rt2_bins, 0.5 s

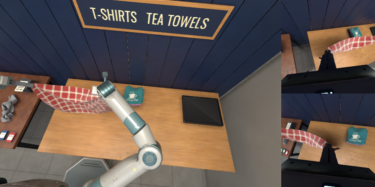R 644 -241 1230, 36 35 -87, 13 -94 -33, 3. L 643 228 1234, 36 -35 -87, -13 -94 32, 2. Base. Camera 278 -496 1970, 47 2 -88, 10 -99 4

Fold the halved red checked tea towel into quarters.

0 127 123 139 130 123 129 245 128 127 138 124 123 127 255 128 128 128
